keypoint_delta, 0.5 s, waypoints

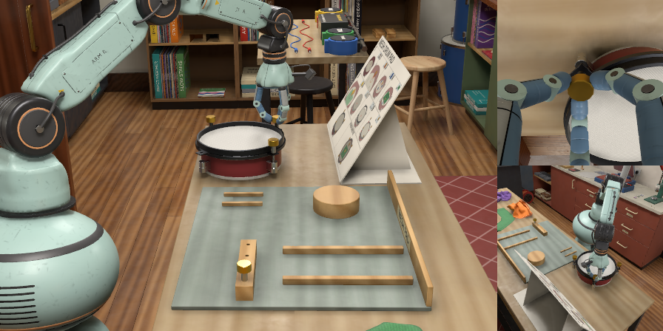R 55 586 1756, 1 100 2, -58 3 -82, 20, tips 0 -18 146, 17 10 145, -15 8 145. Base. Camera 1538, -1 38 93, 100 3 0

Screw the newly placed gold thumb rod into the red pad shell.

R500499497499501508501501493t500497500i502501500m497501500 B500500501
